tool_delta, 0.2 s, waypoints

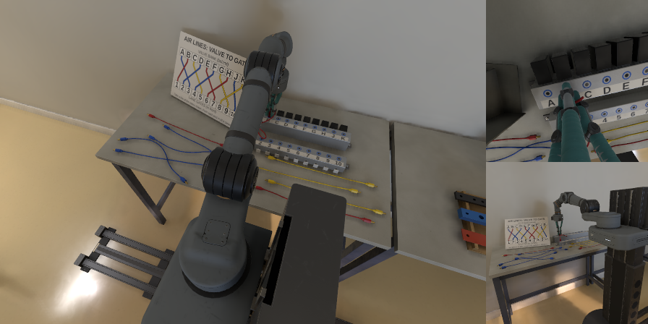R 118 717 768, -1 100 0, 98 1 19, 12. Base. Camera 800, 0 82 58, 100 0 0

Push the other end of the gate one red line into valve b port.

R501500502500499500488
